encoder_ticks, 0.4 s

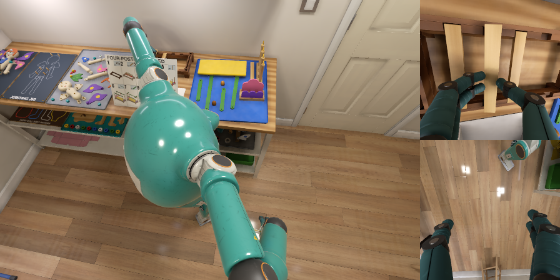R joints 64 134 -113 144 69 -36 -22, 112 -455 64, 1 1 -100, 64 77 1, 126, tips 0 -75 146, 12 74 147, -12 74 147. L joints 55 101 -131 41 11 65 -127, 167 808 83, 20 -9 -98, 74 -64 21, 18, tips 0 19 145, 12 -16 146, -12 -15 146. Torso joints 472. Base. Camera -80 -458 1024, 22 46 -86, 85 -52 -5
2781,3571,768,3683,2836,1637,1799,126,0,-75,146,12,74,147,-12,74,147,2678,3194,557,2520,2178,2783,599,18,0,19,145,12,-16,146,-12,-15,146,472,0,0,2048

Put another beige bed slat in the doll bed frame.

2781,3572,768,3684,2836,1637,1798,126,0,-75,146,12,74,147,-12,74,147,2668,3185,558,2507,2191,2788,594,3,0,-6,133,12,3,138,-12,5,137,472,0,0,2048
